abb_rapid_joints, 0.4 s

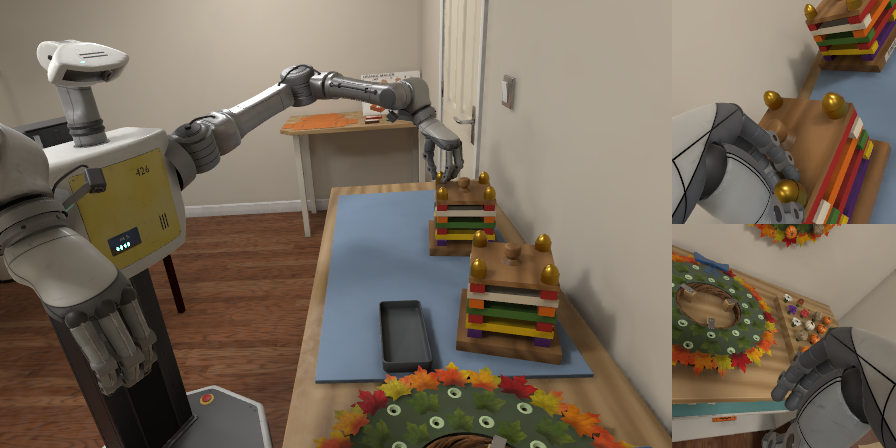R joints 94 95 -71 114 -96 76 -127, 544 -341 260, 0 0 -100, 98 -17 0, 30, tips 15 28 134, 25 73 135, 7 74 135, -11 74 132. L joints 82 96 -82 96 107 -48 -3, 636 544 174, 0 1 -100, -95 32 1, 17, tips 16 -33 134, 26 -66 135, 6 -67 135, -11 -61 132. Torso joints 650. Base. Camera 928 -536 558, -46 79 -42, 88 47 -8
T_ROB_R: MoveAbsJ [93.6,94.6,-71.4,114.0,-95.9,75.5,-126.6], vmax, fine, tool0;
T_ROB_R: g_MoveTo 29.7;
T_ROB_R: Set_thumb [14.8,27.6,133.8];
T_ROB_R: Set_index [24.9,73.3,135.5];
T_ROB_R: Set_middle [6.6,73.6,135.5];
T_ROB_R: Set_ring [-11.4,74.3,131.6];
T_ROB_L: MoveAbsJ [81.6,96.4,-82.5,96.1,106.6,-47.8,-3.3], vmax, fine, tool0;
T_ROB_L: g_MoveTo 17.4;
T_ROB_L: Set_thumb [15.6,-32.7,133.8];
T_ROB_L: Set_index [25.8,-65.9,135.3];
T_ROB_L: Set_middle [5.8,-66.5,134.6];
T_ROB_L: Set_ring [-11.4,-60.8,131.5];
Set_torso [650.4];
Set_base [0.0,0.0,0.0];

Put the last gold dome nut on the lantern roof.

T_ROB_R: MoveAbsJ [93.6,94.5,-71.4,113.9,-95.9,75.6,-126.6], vmax, fine, tool0;
T_ROB_R: g_MoveTo 30.0;
T_ROB_R: Set_thumb [14.7,27.7,133.8];
T_ROB_R: Set_index [24.9,73.2,135.5];
T_ROB_L: MoveAbsJ [79.4,84.2,-73.6,67.3,134.2,-77.6,-65.5], vmax, fine, tool0;
T_ROB_L: g_MoveTo 2.6;
T_ROB_L: Set_thumb [15.6,-48.6,128.8];
T_ROB_L: Set_index [23.3,-55.4,131.6];
T_ROB_L: Set_middle [6.0,-61.8,132.9];
T_ROB_L: Set_ring [-11.4,-60.7,131.5];
